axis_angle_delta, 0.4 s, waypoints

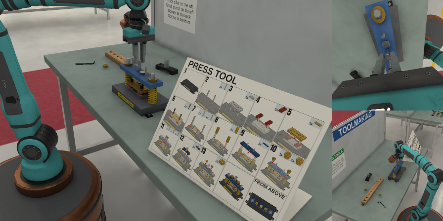R 303 -381 1038, 0 0 -100, -92 40 0, 17. Base. Camera -568 -1053 1418, 74 47 -48, 54 -84 3

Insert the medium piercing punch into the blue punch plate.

position: 0.0 0.0 -1.2; rotation: -1.00 0.07 -0.05 0.1; gripper: 0.9
base: 0.0 0.0 0.0
